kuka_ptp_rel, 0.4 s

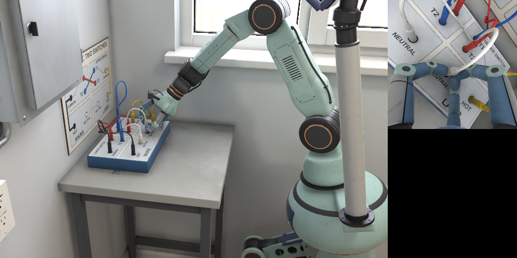R joints 21 13 112 73 31 -12, 549 -90 862, 60 24 -76, 37 -93 0, 7, tips 0 -16 132, 8 7 130, -4 8 130. Torso joints 108. Base. Camera 167 1156 1465, 15 -89 -43, -99 -17 1

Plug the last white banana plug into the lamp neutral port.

PTP_REL {A1 -0.15, A2 -0.09, A3 0.00, A4 -0.44, A5 -0.27, A6 0.76}
GRIP(0.0)
SET_thumb({thumb_x 0.0, thumb_y -1.5, thumb_z 0.8})
SET_index({index_x 1.1, index_y 0.8, index_z 1.0})
SET_middle({middle_x -0.7, middle_y 1.1, middle_z 1.3})
